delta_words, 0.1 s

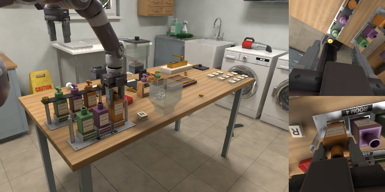R -114 386 824, 0 100 0, -74 0 -67, 50. L -355 141 901, 1 100 0, 88 -1 -47, 74. Base. Camera 521, 1 40 92, 100 -3 0

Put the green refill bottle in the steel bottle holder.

R down 6 close 6 L right 0 B500500500
